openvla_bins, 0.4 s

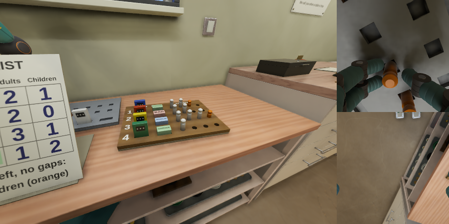R 284 -160 -189, 0 86 51, -70 -36 62, 126, tips 0 -75 146, 12 74 147, -12 74 147. L -482 1 468, -1 86 51, 21 -50 84, 21, tips 0 19 146, 12 -19 147, -12 -19 147. Base. Head 46 30. Camera 1060, 0 -86 -51

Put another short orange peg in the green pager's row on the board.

128 128 128 128 128 128 255 128 128 128 128 128 128 128 128 128 128 129 129 128 128 128 23 128 124 128 128 133 128 128 132 128 128 128 128 128 128
